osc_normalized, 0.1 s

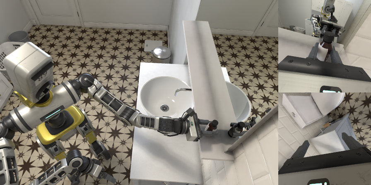R 458 30 242, 46 29 -84, -77 -33 -54, 110. L 672 484 499, 63 75 -18, 76 -64 0, 37. Camera 731 10 1215, -46 40 -79, 66 75 0

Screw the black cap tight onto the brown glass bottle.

[0.000, 0.000, 0.000, 0.000, 0.000, 0.000, -1.00, 0.005, -0.004, -0.014, 0.000, 0.000, 0.000, 0.49]
